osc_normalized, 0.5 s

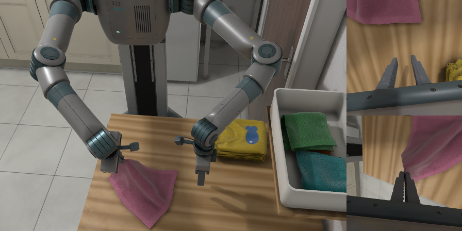R 650 -18 146, -44 3 -90, 90 -6 -44, 4. L 668 276 64, 0 0 -100, -100 7 0, 36. Base. Camera 1388 198 1184, -68 -2 -74, -2 100 -1

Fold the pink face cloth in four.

[0.062, -0.019, -0.216, 0.012, 0.024, 0.000, 0.98, 0.000, 0.000, 0.000, 0.000, 0.000, 0.000, 0.43, 0.000, 0.000, 0.000]
